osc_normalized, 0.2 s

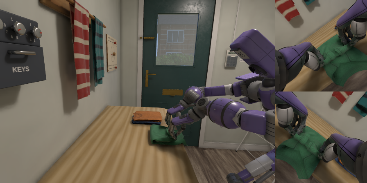R 587 -69 50, 9 7 -99, 98 15 10, 0, tips 15 44 122, 20 59 126, 3 57 125, -13 52 121. L 589 61 56, 10 -8 -99, -98 14 -11, 0, tips 17 -45 121, 23 -56 125, 4 -54 124, -13 -51 122. Base. Camera 760 788 449, 5 -98 -21, -100 -6 2

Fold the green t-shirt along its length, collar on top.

[-0.028, -0.001, -0.021, 0.000, 0.000, 0.000, 1.00, 0.000, 0.000, 0.000, 0.000, 0.000, 0.000, 0.000, 0.000, 0.000, 0.000, 0.000, 0.000, -0.018, 0.002, -0.019, 0.000, 0.000, 0.000, 0.99, 0.000, 0.000, 0.000, 0.000, 0.000, 0.000, 0.000, 0.000, 0.000, 0.000, 0.000, 0.000, 0.000, 0.000, 0.000]
